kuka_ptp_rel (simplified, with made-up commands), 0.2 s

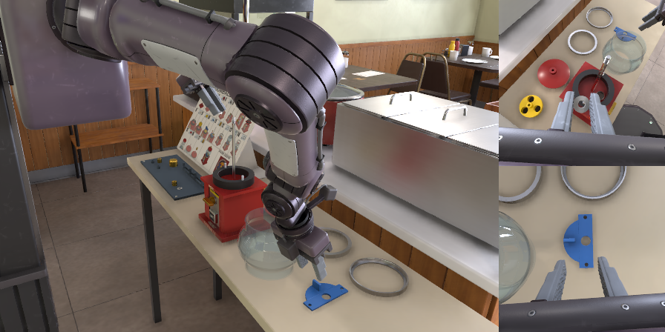R joints 75 73 -123 114 -22 -30 -75, 408 -295 96, 40 6 -92, 14 -99 0, 41. L joints 46 79 -54 132 -50 -2 -104, 421 151 315, 33 -56 -77, -86 -50 0, 20. Torso joints 877. Base. Camera -65 -845 618, 47 79 -39, 86 -50 1

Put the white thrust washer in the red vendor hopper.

R: PTP_REL {A1 -2.91, A2 -2.32, A3 -1.21, A4 -3.53, A5 5.04, A6 -0.29, A7 0.20}
L: PTP_REL {A1 3.99, A2 -10.22, A3 1.91, A4 -0.01, A5 -8.28, A6 -5.08, A7 7.33}
L: GRIP(0.0)
